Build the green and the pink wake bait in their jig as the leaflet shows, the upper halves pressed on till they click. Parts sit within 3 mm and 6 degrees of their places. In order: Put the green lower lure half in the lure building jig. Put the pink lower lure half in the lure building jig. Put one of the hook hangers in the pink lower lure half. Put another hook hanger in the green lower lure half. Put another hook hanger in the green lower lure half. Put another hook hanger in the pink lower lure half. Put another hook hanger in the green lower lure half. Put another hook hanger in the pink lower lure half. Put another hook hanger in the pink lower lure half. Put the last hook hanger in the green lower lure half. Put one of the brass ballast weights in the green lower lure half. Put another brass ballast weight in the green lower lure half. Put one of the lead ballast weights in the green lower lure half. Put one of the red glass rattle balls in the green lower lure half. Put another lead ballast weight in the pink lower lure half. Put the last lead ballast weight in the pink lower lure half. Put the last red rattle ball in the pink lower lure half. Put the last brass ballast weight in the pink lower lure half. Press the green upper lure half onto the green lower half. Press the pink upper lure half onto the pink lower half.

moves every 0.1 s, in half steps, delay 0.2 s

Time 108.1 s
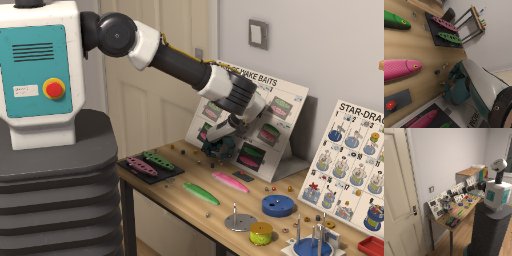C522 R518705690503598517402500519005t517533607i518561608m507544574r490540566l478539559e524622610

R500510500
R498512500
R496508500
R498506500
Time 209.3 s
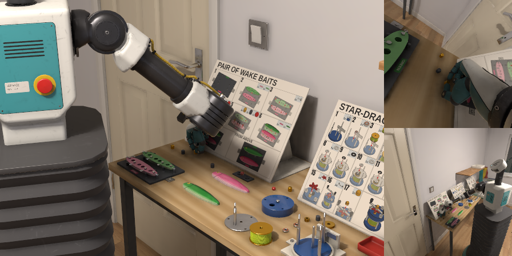C522 R501707708500600500457500590002t518534606i519560608m507543574r490541566l478539560e509635610

Rt500499499i500498499
Rt501502498i501498498m500500498r500500498l501500498
Rm500500497r500500497
Rt501506498i501495498m500500497l501500497
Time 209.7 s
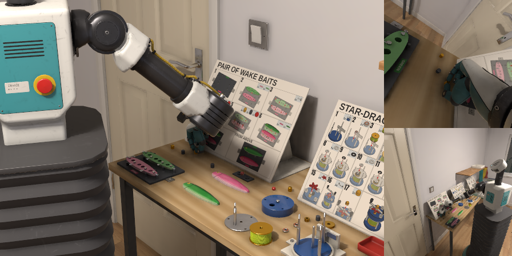C522 R500707708500600500457500590001t517534607i518556609m507543574r490541566l478539560e510635610

Rt500506498m500500497r499500497
R496484500m500500497r499500497l500500497
R498460500t500504498i500497498m500500497
R498442500m500500497r500501497l500501498
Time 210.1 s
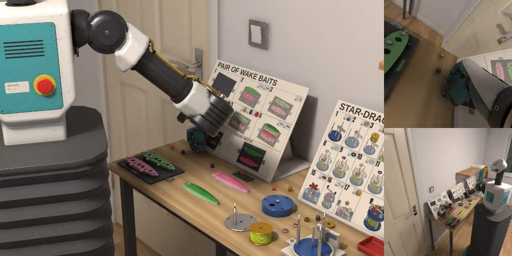C522 R501707708500600500457500590001t518534606i519556608m507543570r490541562l479539557e510635610

R498438500i500496498m500501498
R496454500l500501499
R496474500
hold
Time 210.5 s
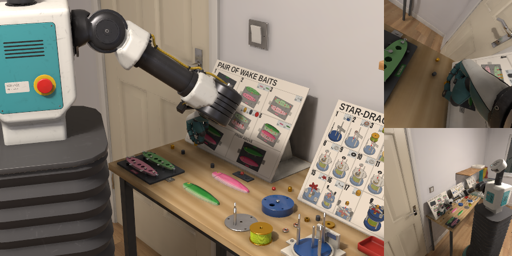C522 R501698708500600500457500590001t518534606i518557608m507544567r490541559l479540554e516627610

hold
hold
B500503500
B499513500
B497527500
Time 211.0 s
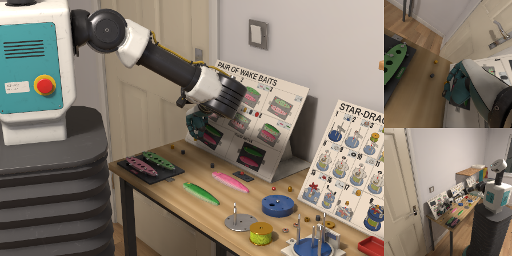C522 R500695708500600500457500590001t518534606i518556608m507544566r490541559l478540553e518624610

B495541501
B494551501
B494555501
B495553501
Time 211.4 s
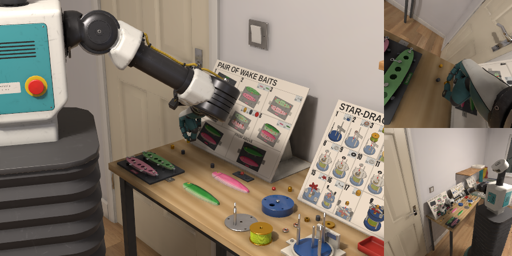C522 R492696705500600500457500590001t518534606i518556608m507544566r490541559l478540553e509624607

R508502502 B495549501
B496540500
B497527500
B499512500
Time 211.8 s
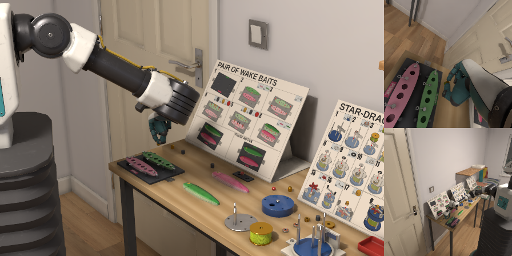C522 R468695697501600500456500590001t518534606i518556608m507544566r490541559l478540553e487624600

hold
hold
hold
hold
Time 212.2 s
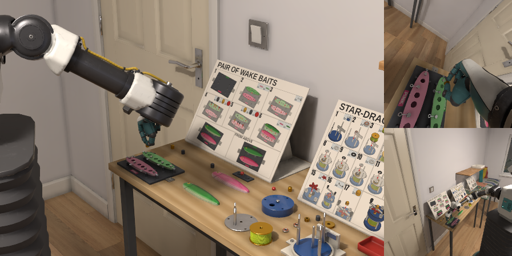C522 R462695695500600500456500590001t518534606i518556608m507544566r490541559l478540553e480624598

hold
hold
hold
hold
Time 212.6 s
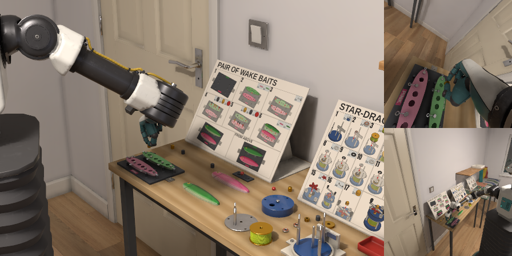C522 R463695696500600500456500590001t518534606i518556608m507544566r490541559l478540553e481624598

hold
hold
R500494496500510500500
R502494492500520500500
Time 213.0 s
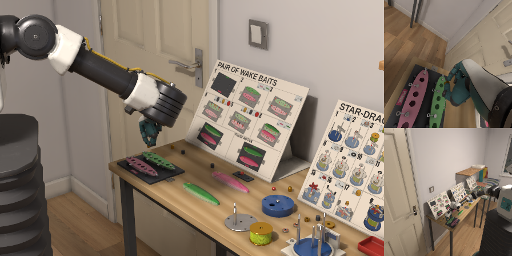C522 R463695696500600500456500590001t518534606i518556608m507544566r490541559l478540553e481624598

R507494486500528500500
R511496485500534500500
R513498483500536498500
R511498483500538500500
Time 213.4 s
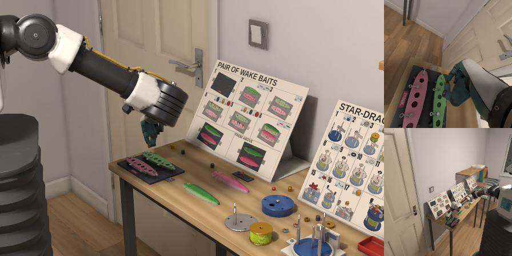C522 R464695695500600500465500594001t518534606i518556608m507544566r490541559l478540553e482623595

R509498483500538500500
R511500485500536500500t501503499
R509504487500536500500
R509510487500538500500
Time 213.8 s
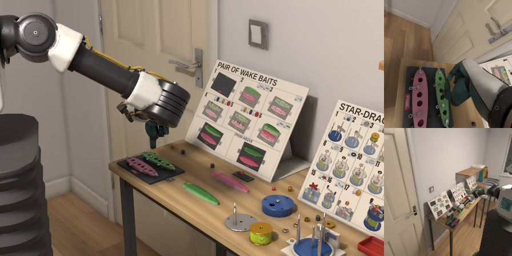C522 R467695691500600500494500600001t518534606i518556608m507544566r490541559l478540553e483622591

R505514490500538500500t500504498
R504516494500536500500
R502516496500528498500
R500514498500520498500
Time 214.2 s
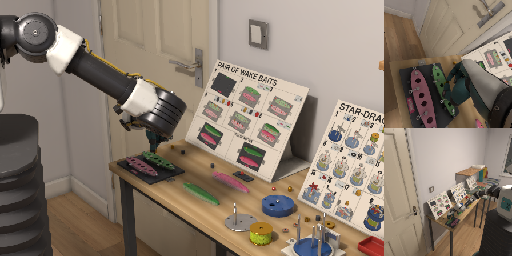C522 R469697688500600500521500598001t518534607i519556608m507544566r490541559l478540553e479627587

R498508500
hold
hold
R498498500500500500500
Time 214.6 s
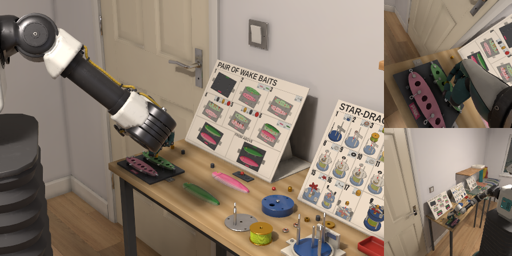C522 R470700688500600500536500593001t518534607i519556608m507544566r490541559l478540553e474635586

hold
R494498502
R494500504
R494500504
R498502502
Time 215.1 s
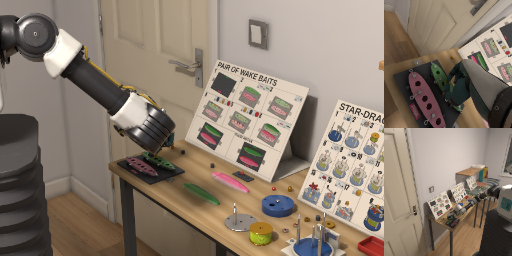C522 R469700688500600500535500593001t518534607i519556608m507544566r490541559l478540553e473635586

R498502500
R498504500
R498508500
R498510500
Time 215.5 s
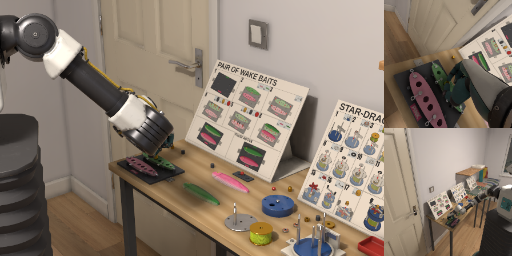C522 R469701688500600500536500593001t518534607i519556608m507544566r490541559l478540553e472636586

R496506500
hold
R498498500
hold
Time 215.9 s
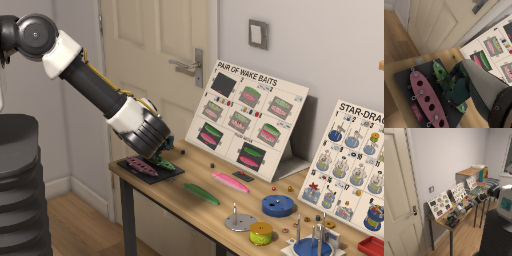C522 R469703688500600500535500593001t518534607i518556608m507544566r490541559l478540553e470638586

Rt500503499i500497499
Rt500501500i500499500
Rt500499500i500501500
Rt500496501i499503500
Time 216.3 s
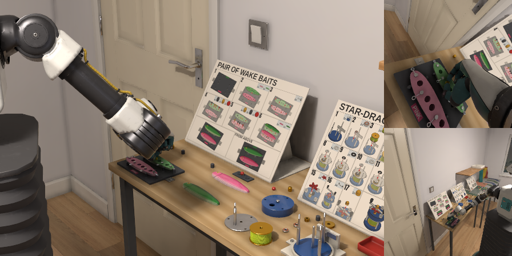C522 R469704688500600500535500593001t517534607i518556609m507544566r490541559l478540553e470638586

Rt500494501i499506500
Rt500498500i499506500m500500502r500500502l500500502
Rt500500499m500499505r500500503l500499504
Ri500502499m500500506r500500504
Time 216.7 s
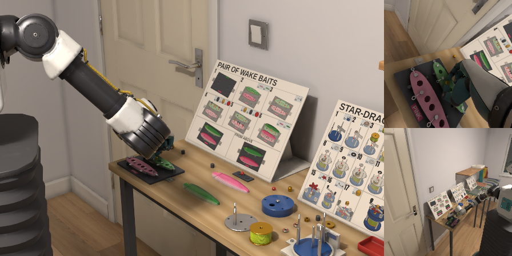C522 R469704688500600500535500593008t517530608i518560609m507544566r490541559l478540553e470638586

R498496502m500500505r500501503l501499504
R498490502r500500502l501500502
R500482504500502500500r500500502l501500502
R507480520500510500500m499500501
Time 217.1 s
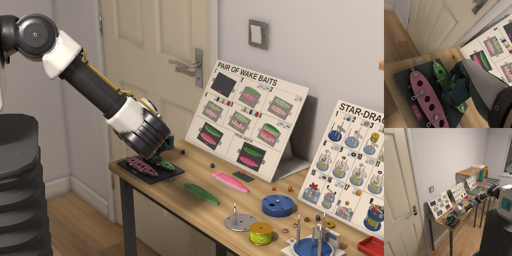C522 R469703688500600500536500593008t517531607i518563608m507544573r490542563l479539558e470638586

R516484539500520500500r500499501
R520490559500528500500m500500501r500499501
R526494572500530500500
R527498576500532500500r500499501
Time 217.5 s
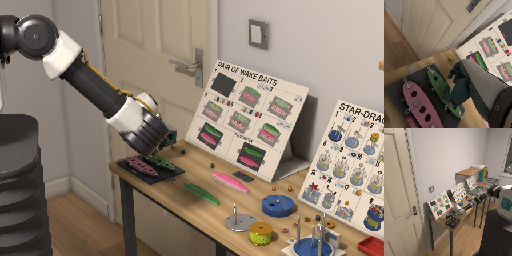C522 R472700693500600500544500590008t517531607i518563608m506544574r490541565l479539560e469639590

R529498578500532498500
R525498574500532498500
R524500568500530498500
R517512549500526498500
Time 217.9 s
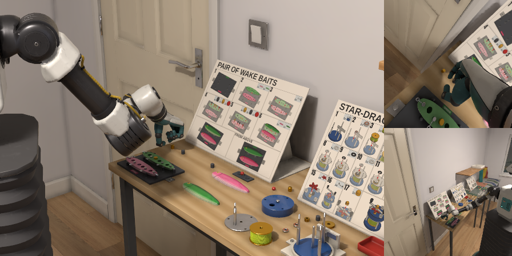C522 R478700709499600500563500577008t517531607i518564608m506544574r490540566l479539560e457646607

R510520529500520498500
R503516510
hold
hold
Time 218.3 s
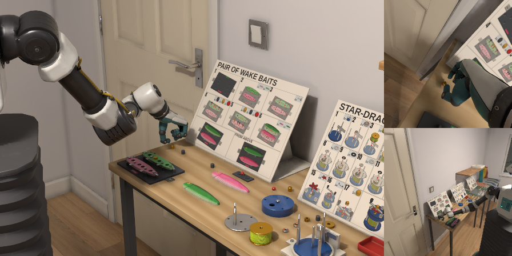C522 R481704719500600500576501565008t517531607i518564608m506544574r490540566l479539560e446646622

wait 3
R498496498
R498496496
hold
hold
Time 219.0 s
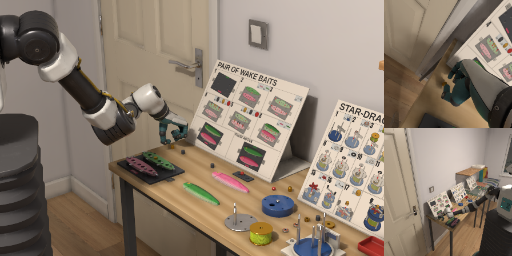C522 R481704719500600500576500565008t517531607i518564608m506544574r490540566l479539560e446646623

hold
R498500498
R498506498
R498510498
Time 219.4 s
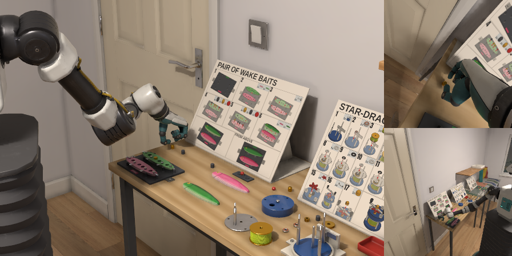C522 R481704718500600500576500565008t517531607i518564608m506544574r490540566l479539560e446646623

R498510498
R498506498
R498504498
hold
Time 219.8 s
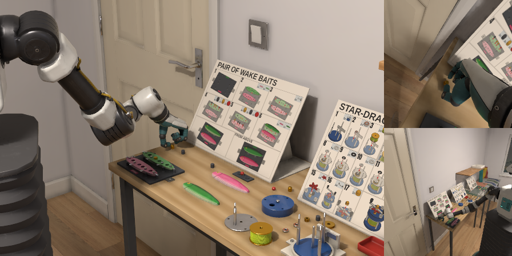C522 R481707718500600500576500565008t517531607i518564608m506544574r490540566l479539560e445647623

hold
hold
R498496500
hold
R498496500
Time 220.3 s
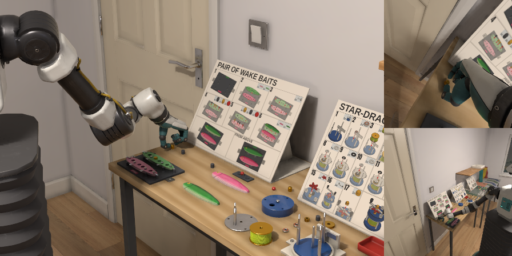C522 R481708718500600500576500565008t517531607i518564608m506544574r490540566l479539560e444647624

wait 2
Rt500505500i500495500
hold
Ri500495500
Ri501495500
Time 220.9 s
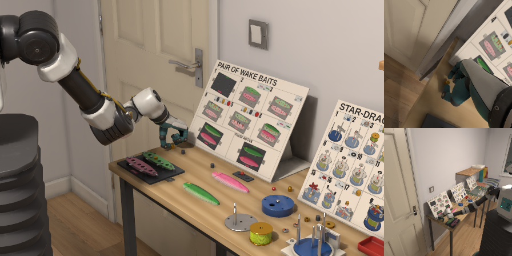C522 R481708719500600500576500565006t517531607i518563608m506544574r490540566l479539560e444647624

Rt500501500i501495500
Rt500498499i500499499
Rt500501498i500498498m500500498r500501498l500500498
Rt501502498m500500497r500500497
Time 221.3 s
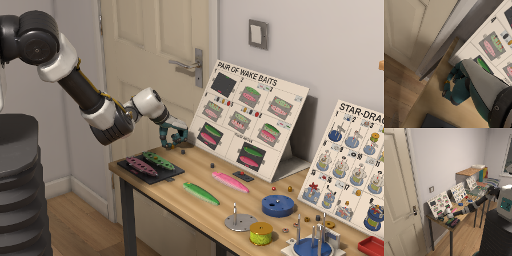C522 R481707719500600500576500565001t517535607i519557609m507544574r490540566l479539560e444647624

Rt501504499i501496499m500500497r500500497l500500497
Ri501495498m500500497r500500497
R498492498t500505498m500500497r500500497l501501498
R498486498t500503499i500497499m500500497r500500497l501501498
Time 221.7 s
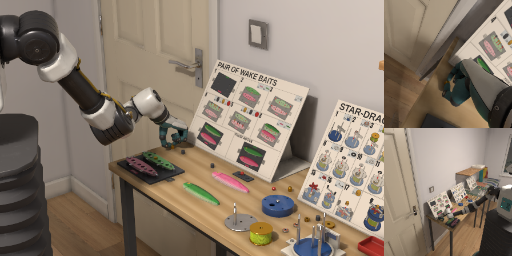C522 R481707719500600500576500565001t518534606i519557607m507544572r490540563l479539557e444647624

R496470494500502500500m500500497r500501498l500501498
R495450480m500500497r500501498l500501498
R489448457500502500500
R482464431500502500500i501496498r500501499
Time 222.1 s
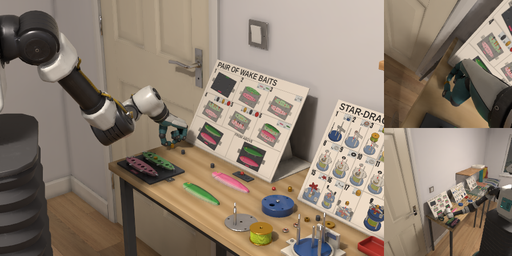C522 R481706718500600500576500565001t517534606i519556608m507544568r490540560l479540555e445647623

R478482410500502500500t500504498r499501499l500500499
R476492402500502500500t500505497i501495497m500501498r499501498l500500498
R476496404500504502500t501506497
R476498408i501494496m500501498r500501498l500501499
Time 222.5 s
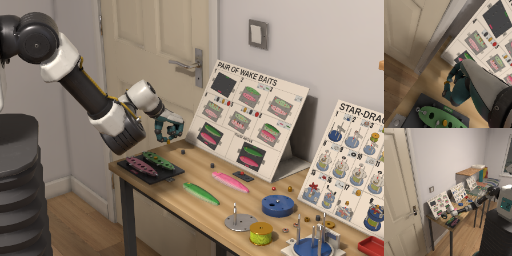C522 R478698706501600500577499564001t517534607i519556608m507544566r490542559l479541553e455647608

R479504423t501507497l500501499
R483514445498502500500i501493496m500500499
R492514471t500507496
R495508490t500505497i501495497
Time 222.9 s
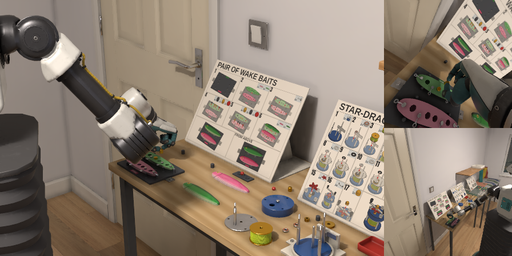C522 R473698687500600501578499562001t518534607i519556608m507545564r490543556l478542551e464644590

Rt500503498i501497498
Rm500500501r500500501l501499501
Rm500500502
Rr500499502l501499502
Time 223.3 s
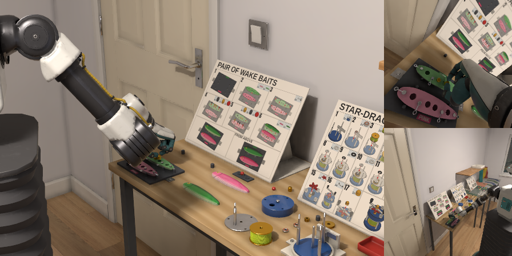C522 R472700683500600500579500562001t518534607i519556608m507545563r490543556l478542551e464644587

hold
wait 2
R498498504
R498500504
R496504504
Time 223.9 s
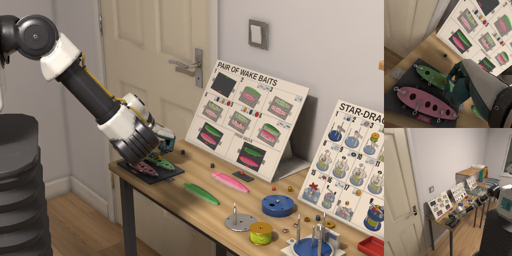C522 R472700683500600500579500562001t518534606i519556608m507545565r490542558l479541553e464644587

R496504502
R498504500
R500504500
R498508500
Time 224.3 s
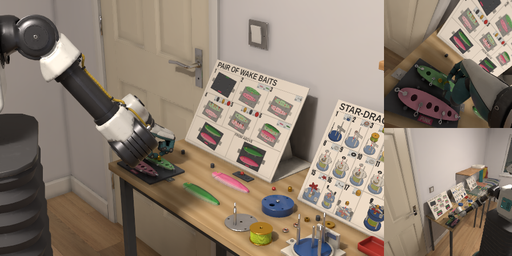C522 R472701684500600500579500562001t518534606i519556608m507545565r490542558l479541553e462645588

R498510500
hold
hold
hold
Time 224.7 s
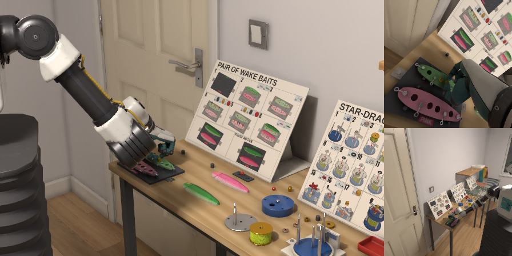C522 R472703684500600500579500562001t518534606i519556608m507545565r490542558l479541553e461646588

Rt500502499i500498499
Rt500499500i500499500
Rt500498500i500502500
Rt500495501i500505500
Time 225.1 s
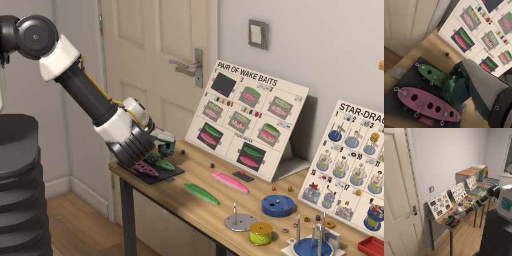C522 R472703684500600500579500562001t518534606i519556608m507545565r490542558l479541553e461646588

Rt500497500i499507500m500499502r500500502l500500501
Rt500499500m500499505r500498503l500498503
Rm500500506r500498504l501498503
Rm500500506r500498503l501498503
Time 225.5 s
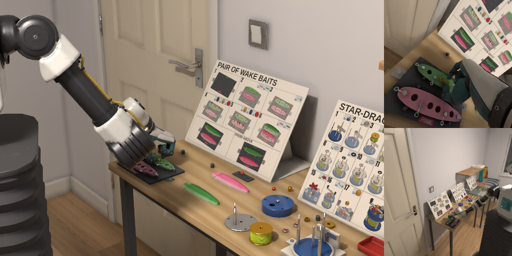C522 R472703684500600500579500562007t518530607i519561608m507545565r490542559l479541553e461646588

R498494500r500500502l500500502
R498486500m500499503r500500502l500500502
R505482512r500500502
R522482533500498500500r500500502l500500502
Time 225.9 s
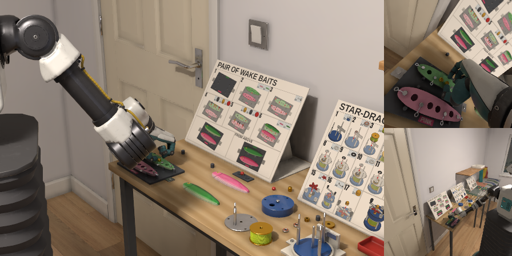C522 R472703684500600500579500562008t518531607i518563608m507544573r490540563l479538557e461646588

R539486555
R550492567500496500500r500501501
R555496576500496500500
R555498576500496500500
